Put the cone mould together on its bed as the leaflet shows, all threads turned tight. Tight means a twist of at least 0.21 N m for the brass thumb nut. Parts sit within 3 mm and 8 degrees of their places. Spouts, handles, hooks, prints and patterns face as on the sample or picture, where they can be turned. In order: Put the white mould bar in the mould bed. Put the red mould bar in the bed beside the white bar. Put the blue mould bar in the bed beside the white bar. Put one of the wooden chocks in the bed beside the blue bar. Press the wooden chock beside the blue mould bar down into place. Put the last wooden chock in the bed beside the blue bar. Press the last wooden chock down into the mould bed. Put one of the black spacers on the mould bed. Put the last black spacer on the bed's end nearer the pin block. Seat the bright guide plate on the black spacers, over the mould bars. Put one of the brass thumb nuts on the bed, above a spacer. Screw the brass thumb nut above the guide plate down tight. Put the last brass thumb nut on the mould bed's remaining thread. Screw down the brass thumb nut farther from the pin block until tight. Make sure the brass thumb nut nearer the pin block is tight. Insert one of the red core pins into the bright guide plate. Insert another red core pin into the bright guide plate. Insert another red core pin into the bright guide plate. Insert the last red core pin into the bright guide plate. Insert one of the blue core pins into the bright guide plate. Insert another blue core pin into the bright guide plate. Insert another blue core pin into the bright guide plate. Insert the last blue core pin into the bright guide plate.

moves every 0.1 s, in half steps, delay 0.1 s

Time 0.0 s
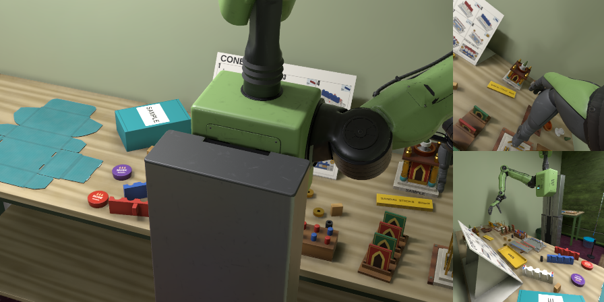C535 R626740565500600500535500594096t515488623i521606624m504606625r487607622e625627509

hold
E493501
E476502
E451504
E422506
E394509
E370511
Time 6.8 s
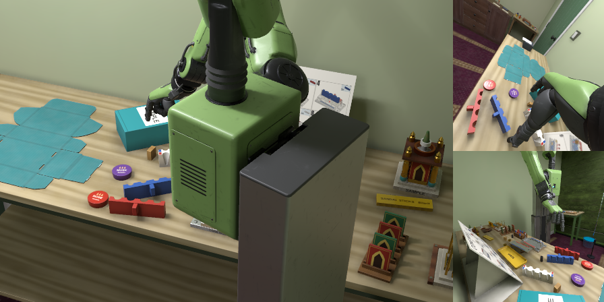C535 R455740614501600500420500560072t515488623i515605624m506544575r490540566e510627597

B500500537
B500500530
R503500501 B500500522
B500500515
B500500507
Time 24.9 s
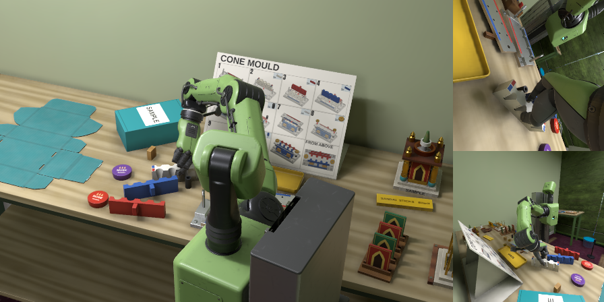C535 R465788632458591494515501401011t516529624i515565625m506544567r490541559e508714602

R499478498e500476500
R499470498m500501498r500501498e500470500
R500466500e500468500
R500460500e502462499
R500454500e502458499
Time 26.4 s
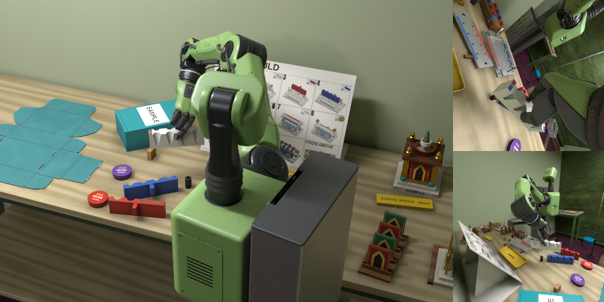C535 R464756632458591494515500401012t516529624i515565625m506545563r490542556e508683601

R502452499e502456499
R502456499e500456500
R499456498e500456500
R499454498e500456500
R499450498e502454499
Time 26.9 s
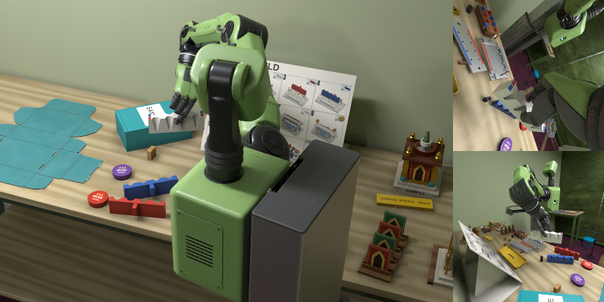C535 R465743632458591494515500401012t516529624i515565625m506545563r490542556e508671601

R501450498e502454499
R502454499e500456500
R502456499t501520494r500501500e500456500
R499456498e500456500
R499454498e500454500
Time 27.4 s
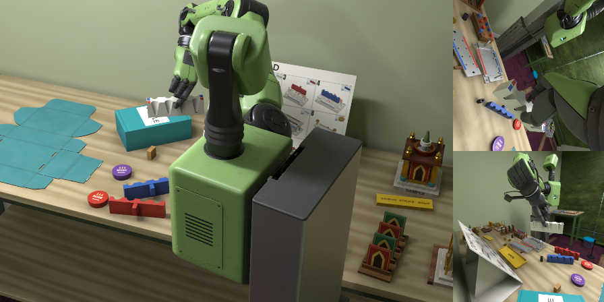C535 R465731632458591494515500401012t516529624i515565625m506545563r490543556e508658601

R499452498e500456500
R499450498e502454499
R500452500e502456499
R502456499e500458500
R501454498e500456500
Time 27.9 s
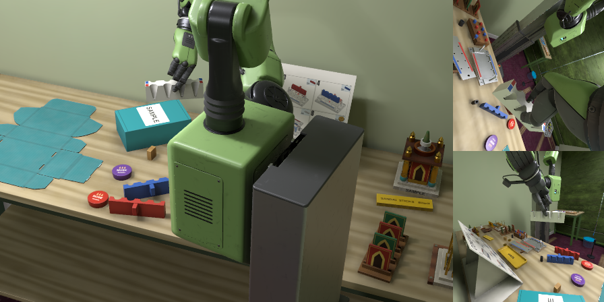C535 R464718632458591494515501401012t516528624i515565625m506545563r490543556e508646601

R499452498e502454499
R499452498e502454499
R501452498e500456500
R501452498e500456500
R500454500e500456500
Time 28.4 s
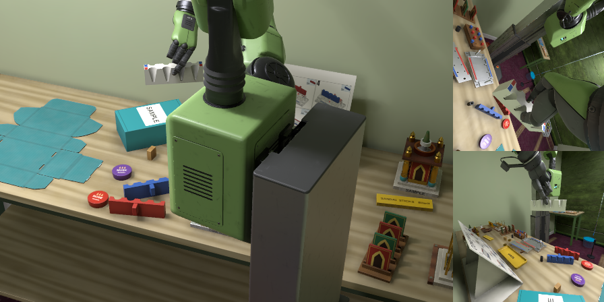C535 R465706632458591494515500401012t516528624i515565625m506545563r490543556e508633601

R500456500e500456500
R499460498e500458500
R501466498e501460502
R501472498e501470502
R500480500e500480500
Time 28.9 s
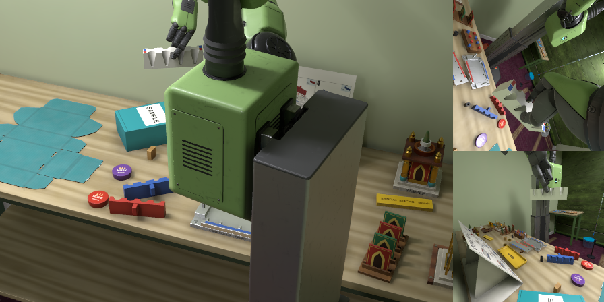C535 R465695632458591494515501401012t516528624i515565625m506545563r490543556e508622602

R500486500e500490500
hold
hold
hold
R499506498500508500500
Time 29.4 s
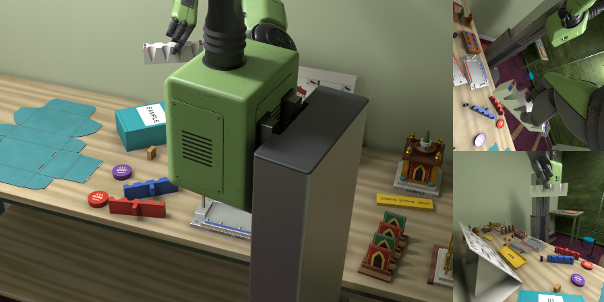C535 R465692632458591494515501401012t516528624i515565625m506545563r490543556e508619602

R501520498500516500500
R505534496500522500500
R505542496500528500500
R505548494499534498500
R504552493499536498500
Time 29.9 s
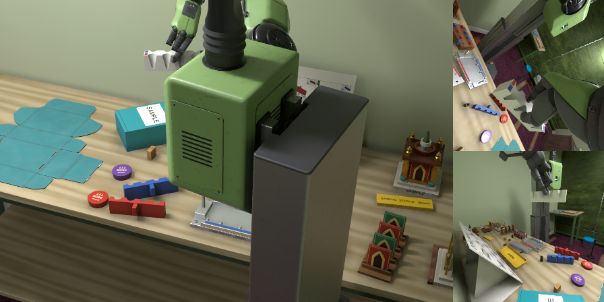C535 R465699632458591501499501400012t516528624i515565625m506545563r490543556e513620602

R504552493498536501500
R504550493498536501500
R504550493498536501500
R502548493498536501500
R501548491498536501500
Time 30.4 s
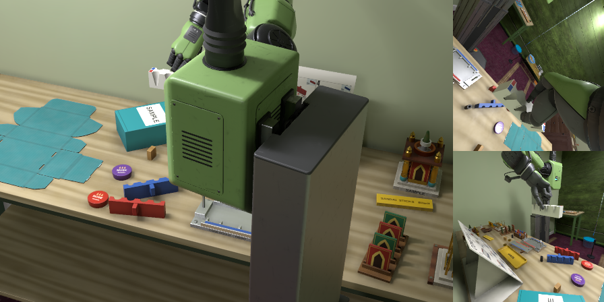C535 R467714631461591513465499406012t516528624i515565625m506545563r490543556e524626603

R503548491498536499500
R503546491498536499500
R503544491498536501500
R505542490500536500500
R508542491499536498500
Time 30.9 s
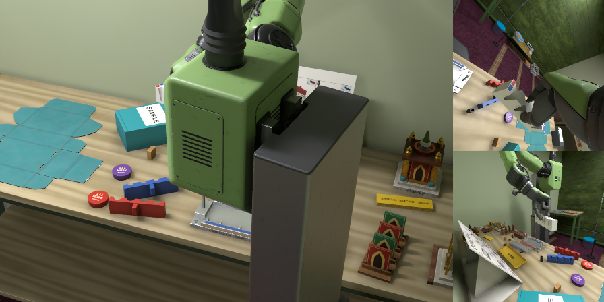C535 R468727629468592524435498424012t515528624i515565625m506545563r490543556e534633602

R509540489498536499500
R509538489498536499500
R509536489499536498500
R511536488499538498500t500521493
R513532488500538500500
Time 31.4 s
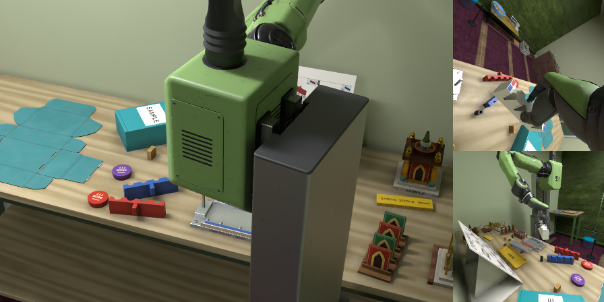C535 R471738626480592532413498450012t515528624i515565625m506545563r490543556e543640600

R515528487500536500500
R518526484499536498500
R520524483499536498500
R522522483499536498500
R522520483499536498500
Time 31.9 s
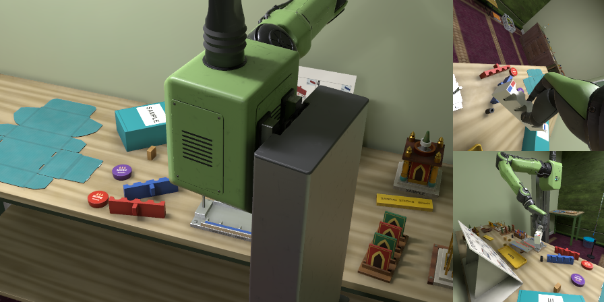C535 R477747623493593537401499484012t514529624i515565625m506545563r490543556e551648597

R524518482499536498500
R526516484499536498500
R526514482499536498500
R526512482499534498500
R517506488499520498500
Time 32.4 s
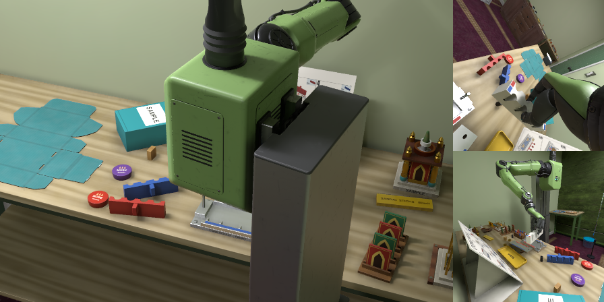C535 R484752618507593536402501518012t514529624i515565625m506545563r490543556e558655592

R505502496500506500500
Rt503520494
R498498501500500500500
hold
hold
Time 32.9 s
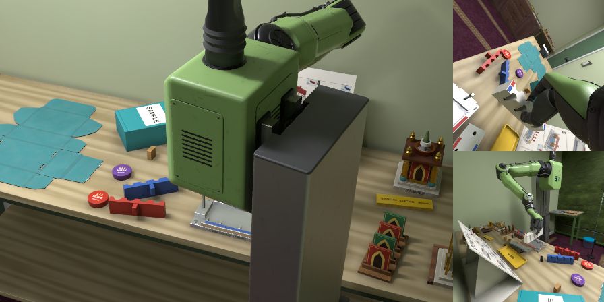C535 R486753617511593535404501527012t515528624i515565625m506545563r490543556e560658591

R499500498
hold
R507502496500508500500
R519506488499524498500
R528508481498534499500
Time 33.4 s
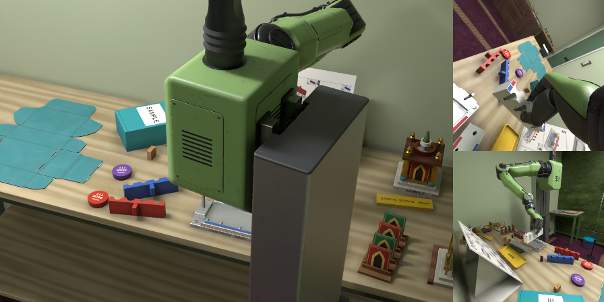C535 R487753617512593535404501529012t515528624i515565625m506545563r490543556e560658590

R531506480499536498500
R533506479499536498500
R533506479500538500500
R533506479500538500500
R535506477499536498500
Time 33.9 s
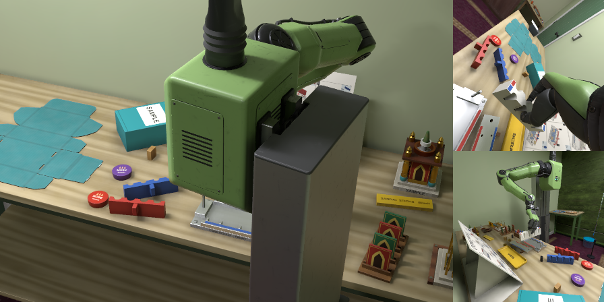C535 R496755611523593528419502559012t515528624i515565625m506545563r490543556e566666584

R537506476499536498500
R537504476500536500500
R535504477500536500500
R535506477500536500500
R535504477500536500500
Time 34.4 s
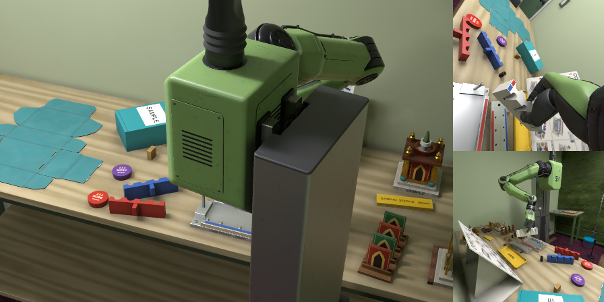C535 R506757605531593518444503583012t515528624i515565625m506545563r490543556e570674576

R537504476501536498500
R537506476501536498500
R534506475502536499500
R534504475501538498500
R534506473501536498500
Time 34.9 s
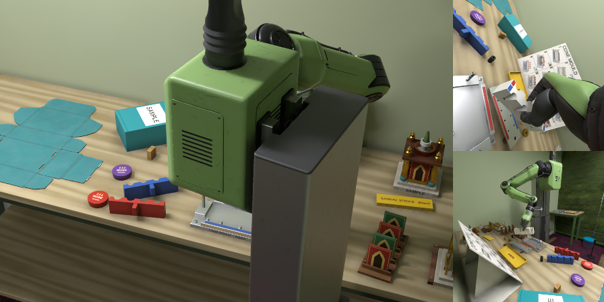C535 R516758598536593506476503597012t515528624i515565625m506545563r490543556e573681569

R534506473501536498500
R534506475503536497500
R532504474503536497500
R531504472503536495500
R531506472505536494500
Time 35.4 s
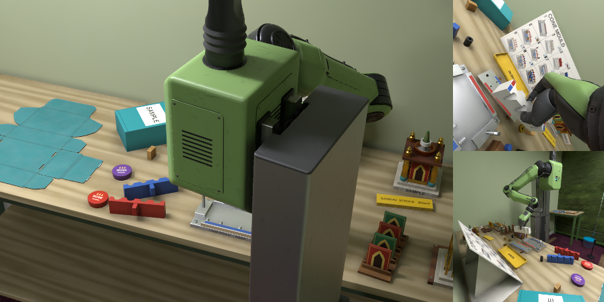C535 R526760591538592496510501599012t515528624i515565625m506545563r490543556e574688561

R532506474505534494500
R526504477505530494500
R521504479505524494500
R516502483503518495500
R511500488501514496500
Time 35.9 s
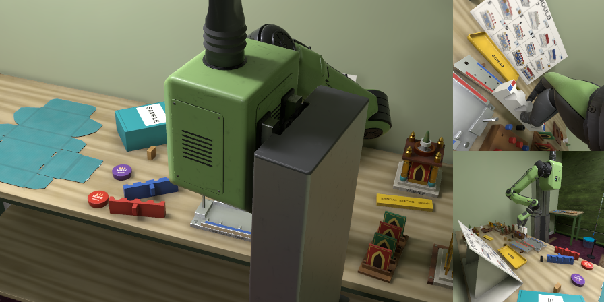C535 R533761584540591487539496592012t515528624i515565625m506545563r490543556e574694554

R506500492501508498500
hold
hold
hold
B500500505
B500500518
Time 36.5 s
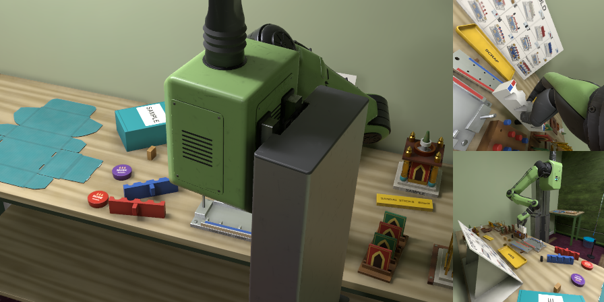C535 R535762582540590486545494589012t515528624i515565625m506545563r490543556e573695552

R498500501 B500500535
B500500551
R496498501 B500500560
R496498499 B500500562
B500500557
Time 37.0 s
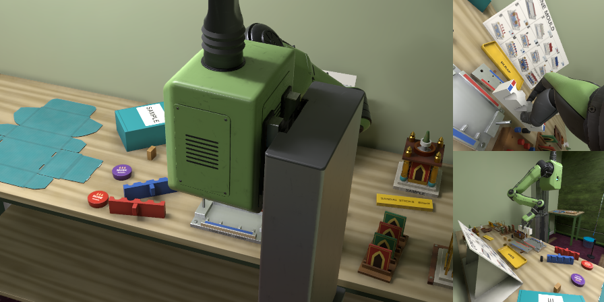C535 R520762585542590491532494595012t515528624i515565625m506545563r490543556e562695561

B500500546
B500500529
hold
R504500500
hold
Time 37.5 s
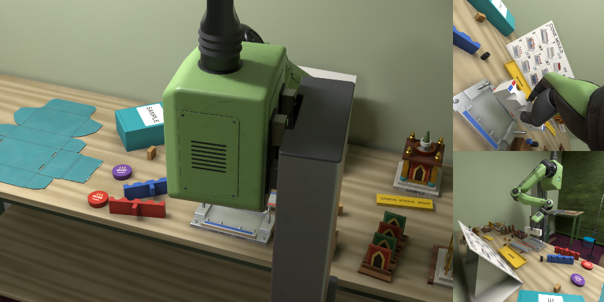C535 R503761585543590498518494598012t515528624i515565625m506545563r490543556e548695568

hold
hold
R498500500
R500510500500504502500
R500522500500508504500
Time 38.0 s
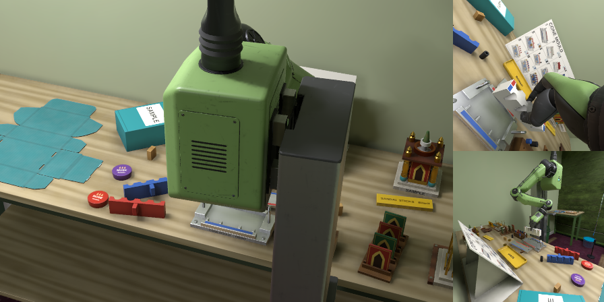C535 R504762586543590497518494598012t515528624i515565625m506545563r490543556e549695568

R500528500500510506500
R498528500500510506500
R498526500500510504500
R498526500500510504500
R500528500500510504500
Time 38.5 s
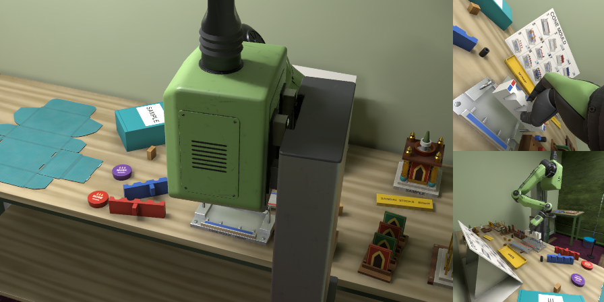C535 R504769586538592494527495596012t515528624i515565625m506545563r490543556e548699564

R500528500500510506500
R500530502498506504500
R500534502496502502500
R500534502496500502500
R500530500496500502500
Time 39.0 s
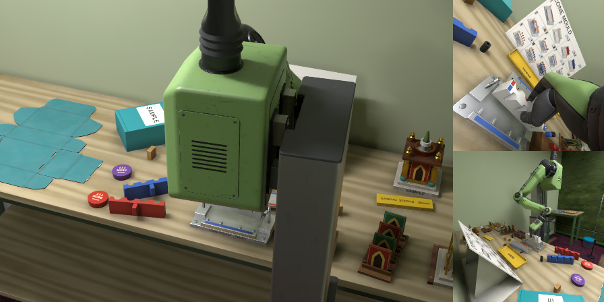C535 R504778586535593490533498594012t515528624i515565625m506545563r490543556e546703561

R502516500
R502504498
R504500498
hold
R500502500498500498500
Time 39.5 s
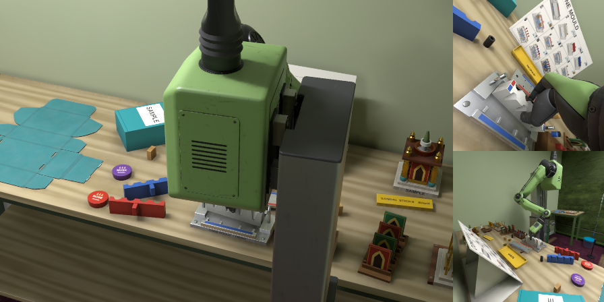C535 R504782586534593488533500594012t515528624i515565625m506545563r490543556e546704559

R496506500496500494500
R496508500496500492500
R494506500496500492500
R496508500496500494500
R498510502
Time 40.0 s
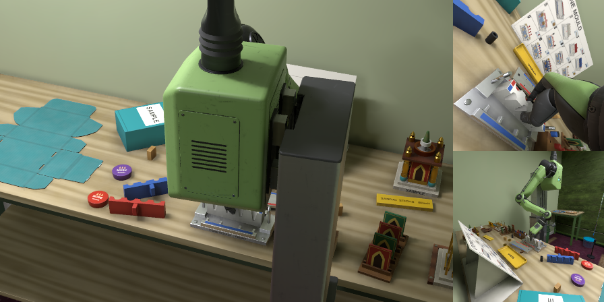C535 R504783586539591485533501594012t515528624i515565625m506545563r490543556e543706558

hold
R500502500
hold
hold
Rt501515496i503484495
Rt500505499i501494499
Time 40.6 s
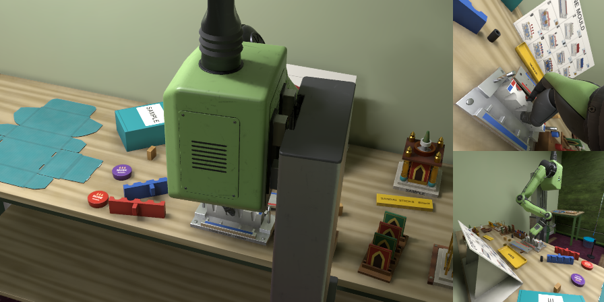C535 R504785586539590484533502594012t515528624i515565625m506545563r490543556e542707558

Rt500499500i500501500
Rt500498500i500502500
Rt500498500i500504500
Rt500497500i500504500
Rt500493500i500507500m500499505r500498504
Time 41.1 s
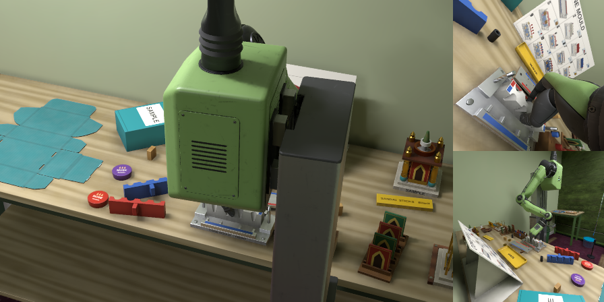C535 R504785587539591484533502594016t515525625i515568625m506545563r490543556e542707558

Rt500494500i500505500m500498507r500497506
Rt500496500m500498508r500497507
Rm500500506r500499506
Rm500501504
Rr500500503
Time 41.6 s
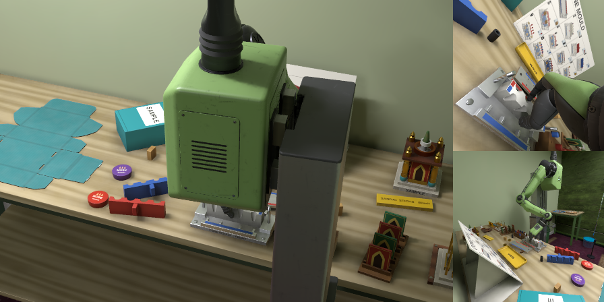C535 R504785587539591484533502594024t515519625i515574625m506543572r490540563e542707558

hold
hold
R500480498502498498500t500505499i500496499
R498458498504496498500t501512498i501489498m500500498r500500498
R490452502504490498500t500506499i500495499m500500501r500500499
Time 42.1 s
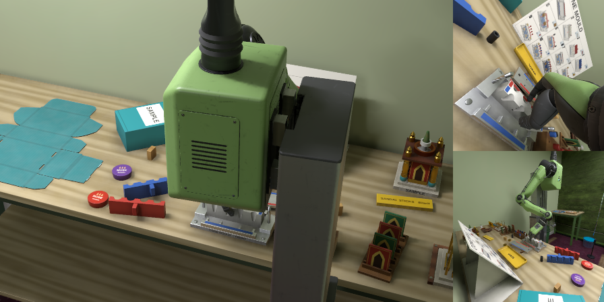C535 R504782586540590485532501595022t515521624i515572625m506544574r490540566e543707558

R478456504500484500500t501512498i501489498m500500498r500501498
R468466507496476502500t499494501i499506501m500500502r500500501
R462474507492468504500m500500501
R458478507492466504500
R458480505492466504500
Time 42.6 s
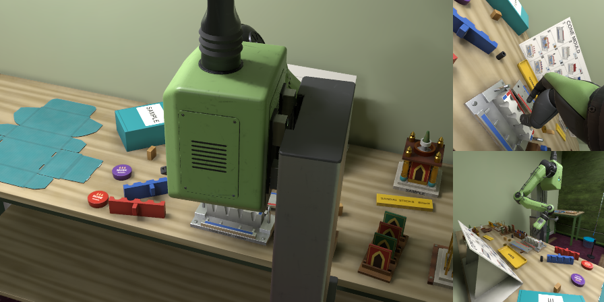C535 R496772588541591492512504599019t515523624i515571625m506544574r490540566e544702564

R456482505494466504500
R458486503494466504500
R456490503494466506500
R456492501494466504500
R456494501494468504500
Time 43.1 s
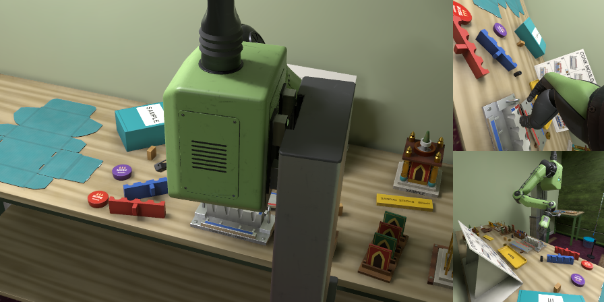C535 R484768590539592499479510597022t514521624i515572625m506544574r490540566e543700568

R454498501496468506500
R454500499496466506500
R456504499496466506500
R456508499496466506500
R454508497498466506500
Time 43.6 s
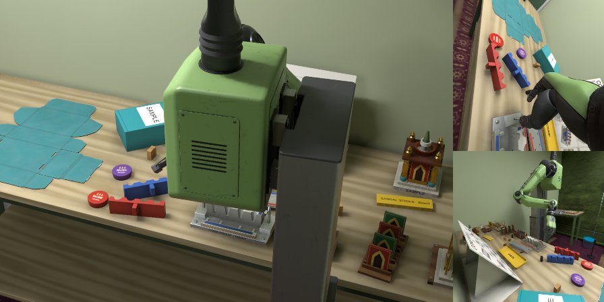C535 R472768590534594507449512585022t514521624i515572625m506544574r490540566e541701568

R454508497498466506500
R456510497500466506500
R456512497500466506500
R454512497502466508500
R454514497502466508500
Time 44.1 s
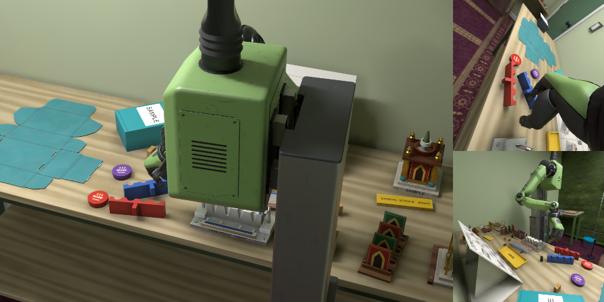C535 R459771590526595516424510565022t514521624i515572625m506544574r490540566e538704566

R456514497504466508500
R456514495506468508500
R458516495506468508500
R458518495508468510500
R460516497508470510500
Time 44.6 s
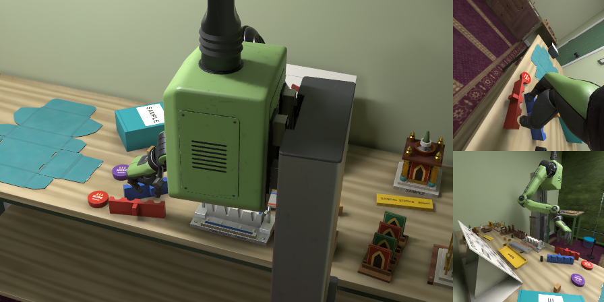C535 R447776589512596527408501538022t514521624i515572625m506544574r490540566e535709562

R468514497508476508500
R474512496508482506500
R482510498506486504500
R488506498504490504500
R494502498
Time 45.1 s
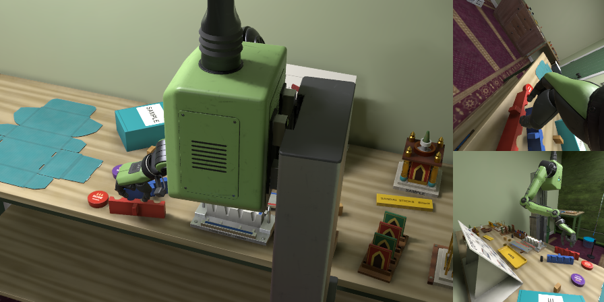C535 R439779589501594535402494520022t514521624i515572625m506544574r490540566e532713558

hold
hold
R502518498t501505500i500497500
R502534498498500498500i500496500
R502538498t500505500
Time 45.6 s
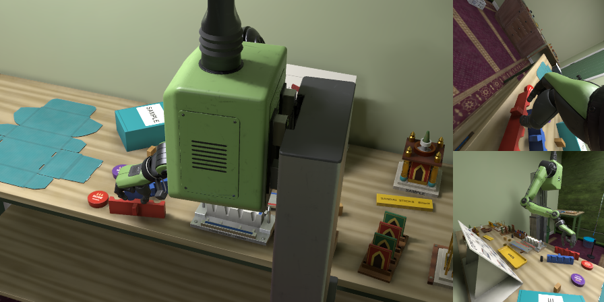C535 R439782588500594534402493519019t515523624i515571625m506543574r490540566e531714557

R500530500i500496500
R502518500t500503499
Rt501513497i502487497m500500498r500500498
Rt500503499i500496499m499500500r501500500
Rt501512497i502488497m500500498r500500498
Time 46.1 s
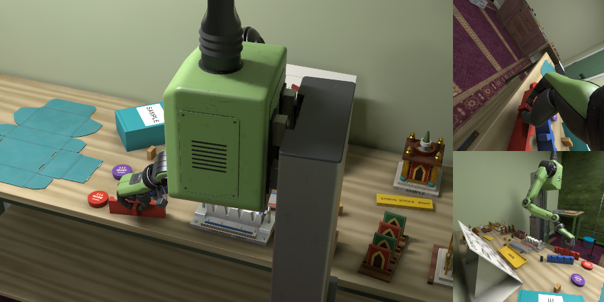C535 R439787588501594534402494519004t515533623i516561624m506543573r490540565e529716554

Rt500493502i499506502m500500501r500500501
Rt500497502
Rt500497501i499503501
Rt500506498i500493498m500500498r500501498
Rt500503500i500497500m500500501r500500501
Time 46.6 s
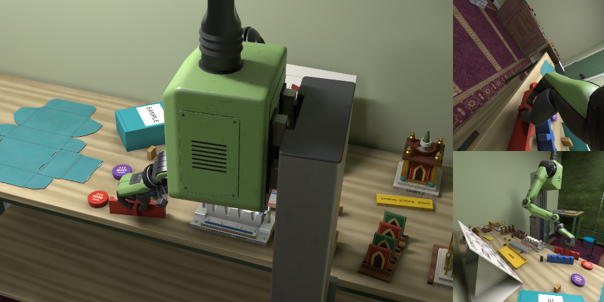C535 R439787588501594534402494519007t515531624i516564625m506543574r490540566e529716554

Rt500502501i500498501m500500501r500500501
Rt500495501i500503501
Rt500502499i500496499m500500499r500500499
Rt500508498i501491498m500500497r500500497
Rt500503500i500496500m499500500r500500501
Rt500498500i500501500m500500501r500500501
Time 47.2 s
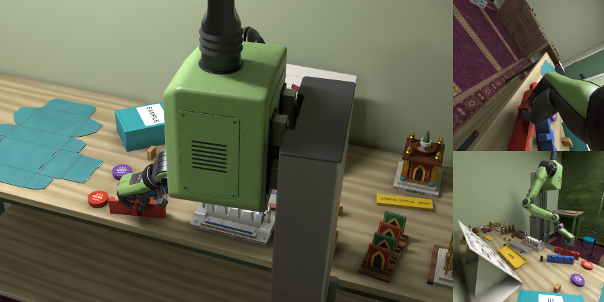C535 R439787588501594534402494519002t515535623i516559625m506543573r490540565e529716554

Rt500502499i500497498m500500501r500500501
Rt501508498i501493497m500500497r500500497
hold
Rm500500497r500500497
Ri501493498m500500497r500500497
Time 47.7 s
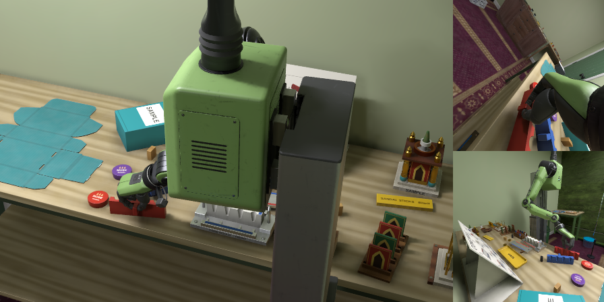C535 R439787588501594534402494519001t515535624i516558624m506544571r490540563e529716554

Rm500500497
Ri501492498m500500497r500500497
Rt501510497i502489497m500500497r500501497
Rt502520492i504480492m500500497
Rt503529487i505473486m500500497r500501498
Rr500501498
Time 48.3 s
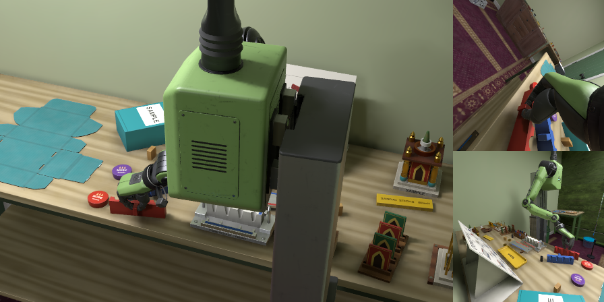C535 R439787588501594534402494519000t516535624i518557625m506544566r490541558e529716554

Rt502529486i501472485m500501498
Rt504530486i503473486r500501499
Rt506530486r500501499
Rt508529486
hold
